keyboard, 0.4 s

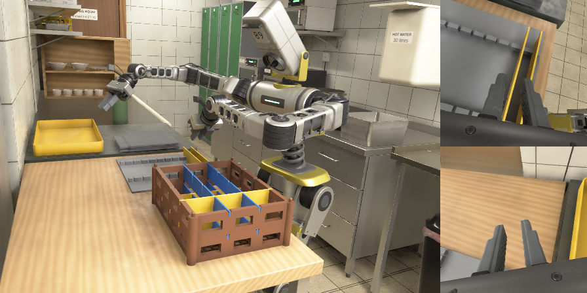R -437 269 1389, -50 64 -58, -76 0 65, 20. L -69 350 1326, -34 72 61, 87 0 49, 20. Base. Camera 497, 2 28 96, 100 -6 0

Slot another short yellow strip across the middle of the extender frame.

L> a8 f50 w37 e5
